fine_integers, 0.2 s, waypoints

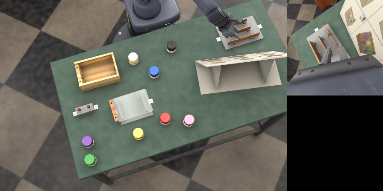R 422 377 100, 19 58 -79, 95 -30 1, 26. Base. Camera 1132 -274 1652, -33 6 -94, 30 95 -5
42170,37708,9956,-21427,-15798,-7468,2554,0,0,0

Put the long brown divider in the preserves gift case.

42542,40482,8775,-20121,-17353,-6529,2554,10,21,-1
